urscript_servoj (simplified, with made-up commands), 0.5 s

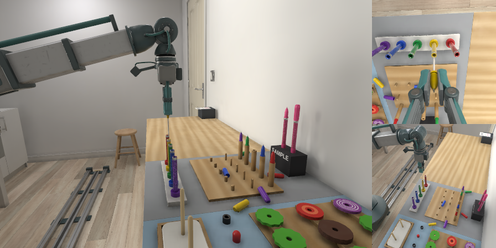R joints -5 105 127 131 0 -105 3, 742 56 1040, 0 0 -100, -2 100 0, 10. Torso joints 596. Base. Camera 701 -599 1141, 14 96 -22, 99 -15 -2
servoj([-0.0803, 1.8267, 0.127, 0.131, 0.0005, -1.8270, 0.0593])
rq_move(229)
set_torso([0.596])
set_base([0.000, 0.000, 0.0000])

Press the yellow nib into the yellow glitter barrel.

servoj([-0.0803, 1.7897, 0.124, 0.127, 0.0004, -1.7898, 0.0592])
rq_move(255)
